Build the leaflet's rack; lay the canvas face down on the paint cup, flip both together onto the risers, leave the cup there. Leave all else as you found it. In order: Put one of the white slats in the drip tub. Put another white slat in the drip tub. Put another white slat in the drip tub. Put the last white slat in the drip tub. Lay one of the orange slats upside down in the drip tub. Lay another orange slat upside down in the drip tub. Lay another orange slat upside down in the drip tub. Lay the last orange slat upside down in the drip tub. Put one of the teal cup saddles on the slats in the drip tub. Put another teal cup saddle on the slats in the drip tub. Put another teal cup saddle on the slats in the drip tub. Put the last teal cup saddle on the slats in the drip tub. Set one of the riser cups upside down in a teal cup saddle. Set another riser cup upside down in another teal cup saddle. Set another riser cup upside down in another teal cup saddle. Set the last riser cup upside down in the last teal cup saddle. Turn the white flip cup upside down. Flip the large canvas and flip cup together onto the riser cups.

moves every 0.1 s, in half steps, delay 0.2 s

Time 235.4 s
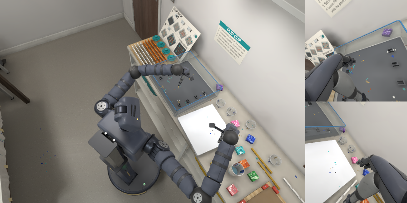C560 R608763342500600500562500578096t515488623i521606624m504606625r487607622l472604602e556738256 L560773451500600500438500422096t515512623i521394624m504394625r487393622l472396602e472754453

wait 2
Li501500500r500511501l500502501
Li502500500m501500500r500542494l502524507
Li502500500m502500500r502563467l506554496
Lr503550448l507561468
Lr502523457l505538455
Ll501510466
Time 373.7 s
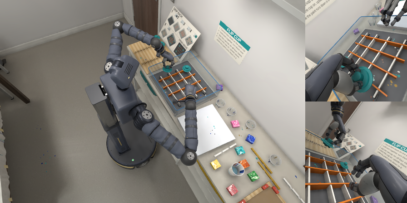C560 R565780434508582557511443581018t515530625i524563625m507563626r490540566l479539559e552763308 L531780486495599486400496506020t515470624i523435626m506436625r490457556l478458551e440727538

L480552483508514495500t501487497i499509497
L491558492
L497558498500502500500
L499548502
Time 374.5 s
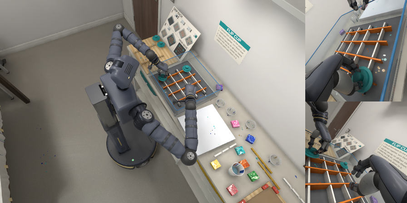C560 R565780434508582557511443581018t515530625i524563625m507563626r490540566l479539559e552763308 L524801481500600497403500523020t514471624i524436625m506436625r490457556l478458551e440736540

L500508500
hold
hold
R503500495 Lt501490497i499506498m500504498
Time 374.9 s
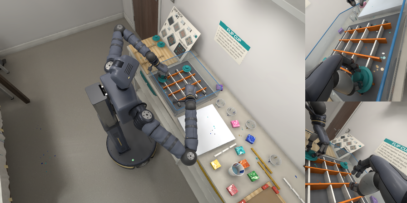C560 R565780434508582557511443581018t515530625i524563625m507563626r490540566l479539559e552763308 L524805481500600497403500523020t514471624i524436625m506436625r490457556l478458551e441736540

R509498489500498500500 L500498500t500497499i500502499m500501499
R517498480500496500500 L500496500t500501500i500499500m500499500
R522498471500494500500 L500496500t500502500i500498500m500498500
R526496464500492500500 L500492500t500503500i500497500m500497500
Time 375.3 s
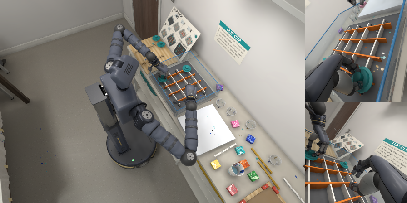C560 R566780433508582557510443581018t515530625i524563625m507563626r490540566l479539559e551762307 L524805481500600497403500523021t514471624i524435625m506436625r490457556l478458551e441736540

R528494461500492500500 L499484502t500504500i500496500m500496500
R529494459500492500500 L500466504500494500500t501506500i500494500m500494500r500502504l500501504
R529496459500492500500 L500448512502488501500r500501504l500501503
R529494459500492500500 L499428521502480501500m500497501r500502507l501502506
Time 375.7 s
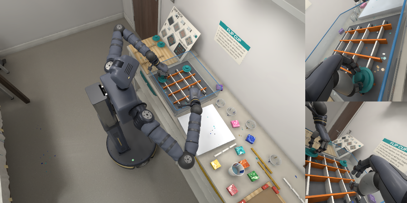C560 R571780425505582557506443582018t515530625i524563625m507563626r490540566l479539559e547761303 L524803481500600497403501523028t514475624i524432625m506432625r490457556l478458551e440736540

R529494459500490500500 L500416535500472500500r500501504l500501503
R531494460500490500500 L499426556500468500500r500500503l500500503e465476493
R530494462500492500500 L501444575502468501500r500500502l500500502
R528496461500492500500 L501468599502472501500r500500502
